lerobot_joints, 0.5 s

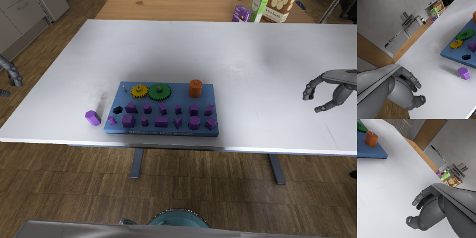R joints 112 88 -101 119 77 -54 22, 489 -382 84, 0 0 -100, 97 23 0, 31, tips 15 24 125, 21 69 125, 4 70 125. L joints 97 101 -71 122 88 -65 18, 435 437 160, 0 0 -100, -99 11 0, 20, tips 15 -29 124, 21 -64 125, 4 -65 126. Torso joints 208. Camera 182 3 428, 55 3 -83, 5 -100 0
{"right_j1.pos": 112.0, "right_j2.pos": 87.7, "right_j3.pos": -100.7, "right_j4.pos": 119.0, "right_j5.pos": 76.5, "right_j6.pos": -53.8, "right_j7.pos": 22.4, "right_grip.pos": 32, "right_thumb_x.pos": 15.4, "right_thumb_y.pos": 24.0, "right_thumb_z.pos": 124.5, "right_index_x.pos": 21.5, "right_index_y.pos": 69.2, "right_index_z.pos": 125.3, "right_middle_x.pos": 3.9, "right_middle_y.pos": 69.8, "right_middle_z.pos": 125.4, "left_j1.pos": 97.1, "left_j2.pos": 100.7, "left_j3.pos": -70.8, "left_j4.pos": 122.2, "left_j5.pos": 87.8, "left_j6.pos": -65.4, "left_j7.pos": 17.6, "left_grip.pos": 21, "left_thumb_x.pos": 15.0, "left_thumb_y.pos": -29.2, "left_thumb_z.pos": 124.0, "left_index_x.pos": 20.8, "left_index_y.pos": -64.3, "left_index_z.pos": 125.5, "left_middle_x.pos": 3.8, "left_middle_y.pos": -64.7, "left_middle_z.pos": 125.5, "t1.pos": 207.8}

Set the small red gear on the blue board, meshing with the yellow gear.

{"right_j1.pos": 108.8, "right_j2.pos": 89.4, "right_j3.pos": -97.4, "right_j4.pos": 98.1, "right_j5.pos": 83.7, "right_j6.pos": -52.1, "right_j7.pos": 9.7, "right_grip.pos": 32, "right_thumb_x.pos": 15.3, "right_thumb_y.pos": 24.1, "right_thumb_z.pos": 124.5, "right_index_x.pos": 21.5, "right_index_y.pos": 68.9, "right_index_z.pos": 125.3, "right_middle_x.pos": 3.9, "right_middle_y.pos": 70.1, "right_middle_z.pos": 125.5, "left_j1.pos": 97.0, "left_j2.pos": 100.6, "left_j3.pos": -70.8, "left_j4.pos": 122.2, "left_j5.pos": 87.7, "left_j6.pos": -65.5, "left_j7.pos": 17.6, "left_grip.pos": 21, "left_thumb_x.pos": 15.2, "left_thumb_y.pos": -29.9, "left_thumb_z.pos": 124.0, "left_index_x.pos": 20.7, "left_index_y.pos": -63.8, "left_index_z.pos": 125.5, "left_middle_x.pos": 3.8, "left_middle_y.pos": -64.8, "left_middle_z.pos": 125.5, "t1.pos": 207.8}
